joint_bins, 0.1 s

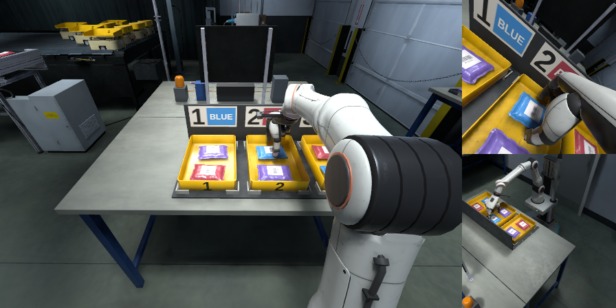R joints 5 13 93 -4 44 -24, 716 -18 81, 1 -1 -100, 100 6 1, 63, tips 21 9 177, 21 124 178, 9 62 106, -14 57 94, -31 55 85. Torso joints 339. Base. Head 0 38. Camera 28 156 568, 79 0 -62, 0 -100 0

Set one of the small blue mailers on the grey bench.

128 130 131 132 122 126 125 128 128 128 128 128 128 128 128 128 128 128 128 128 128 128 128 128 128 128 128 128
